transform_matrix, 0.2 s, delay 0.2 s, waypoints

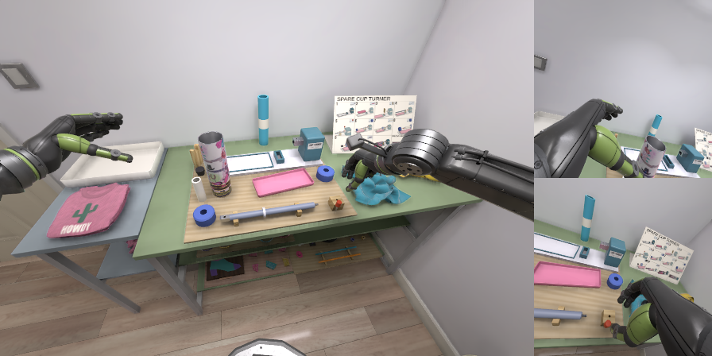R 523 -198 923, 7 21 -98, 99 -13 5, 36, tips 15 21 124, 24 73 125, 6 72 125, -10 40 66, -22 39 60. L 452 346 1083, 62 -67 -42, -78 -51 -35, 96, tips 15 12 123, 21 -106 124, 4 -106 125, -13 -107 122, -28 -104 102. Base. Head 4 42. Camera 104 6 1301, 74 5 -67, 7 -100 0
right matrix: 0.120 0.990 0.073 0.523 0.969 -0.133 0.206 -0.198 0.214 0.046 -0.976 0.923; gripper: 0.036; thumb: 0.015 0.021 0.124; index: 0.024 0.073 0.125; middle: 0.006 0.072 0.125; ring: -0.010 0.040 0.066; little: -0.022 0.039 0.060
left matrix: -0.018 -0.785 0.620 0.452 -0.543 -0.513 -0.665 0.346 0.839 -0.349 -0.417 1.083; gripper: 0.096; thumb: 0.015 0.012 0.123; index: 0.021 -0.106 0.124; middle: 0.004 -0.106 0.125; ring: -0.013 -0.107 0.122; little: -0.028 -0.104 0.102
base: 0.000 0.000 0.000
head: 0.068 0.738

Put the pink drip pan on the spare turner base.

right matrix: 0.058 0.998 0.027 0.529 0.993 -0.060 0.104 -0.201 0.105 0.020 -0.994 0.883; gripper: 0.037; thumb: 0.015 0.020 0.124; index: 0.024 0.072 0.125; little: -0.021 0.039 0.060
left matrix: -0.019 -0.784 0.620 0.452 -0.543 -0.512 -0.665 0.347 0.839 -0.350 -0.416 1.083
